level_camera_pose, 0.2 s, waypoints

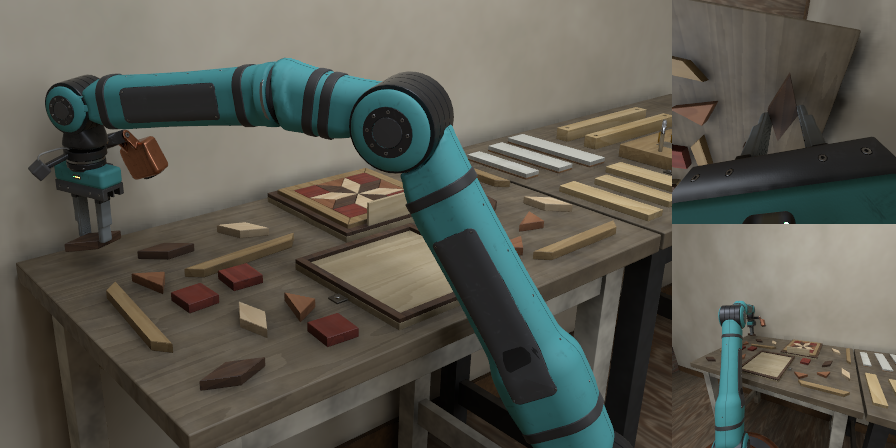R -413 558 1318, 0 100 0, -86 0 51, 37. Base. Camera 615, 0 38 92, 100 0 0
R397640579500600500414500551037 B500500500

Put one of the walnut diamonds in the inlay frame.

R414636579500600500412500547028
